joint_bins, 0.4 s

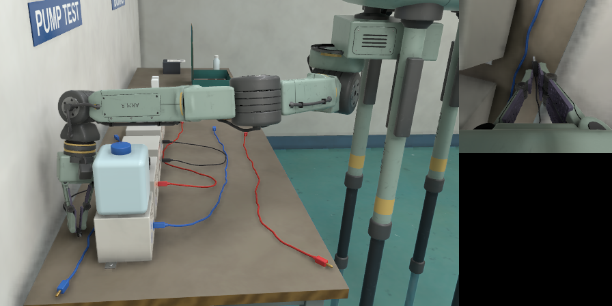R joints -61 98 100 78 93 83 -136, 799 283 24, 6 21 -98, 87 46 15, 9. Torso joints 570. Base. Camera 458 1096 512, 2 -93 -36, -100 -3 2

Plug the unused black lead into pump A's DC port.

127 142 117 126 116 141 133 0 128 128 128 128
